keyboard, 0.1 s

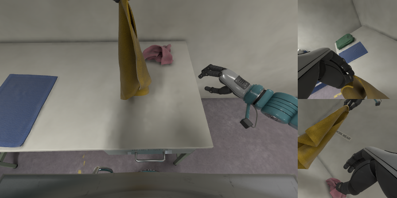R 211 399 332, -48 70 52, -48 -71 51, 39, tips 15 20 125, 21 74 125, 4 74 125. L -65 131 375, -2 98 20, 100 0 9, 0, tips 14 -43 123, 22 -52 124, 3 -56 126. Base. Head 0 57. Camera 1424, 0 84 54, 100 0 0

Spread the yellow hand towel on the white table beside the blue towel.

-
